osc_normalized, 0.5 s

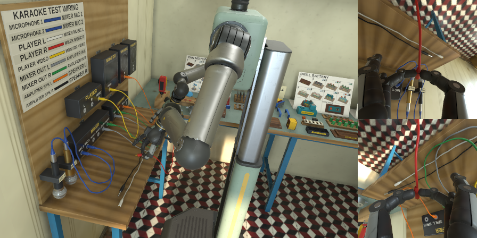R 339 -189 115, 37 -14 -92, 52 85 9, 5, tips 0 -14 128, 23 77 146, 0 9 131, -23 77 145. L 351 198 148, 44 22 -87, -46 89 0, 5, tips 0 14 130, 23 -80 145, 0 -9 132, -23 -77 145. Base. Camera 118 1055 821, 9 -87 -48, -98 -16 9

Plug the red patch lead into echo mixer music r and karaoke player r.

[0.129, 0.650, 0.034, 0.022, -0.011, 0.494, 1.00, 0.000, 0.006, 0.000, 0.000, 0.000, 0.000, 0.000, -0.006, -0.006, 0.000, 0.000, 0.000, 0.146, 0.074, 0.126, 0.046, 0.010, -0.542, 1.00, 0.000, 0.000, 0.000, 0.000, 0.007, 0.004, 0.000, 0.006, 0.000, 0.000, 0.000, 0.000, 0.000, 0.000, 0.000]
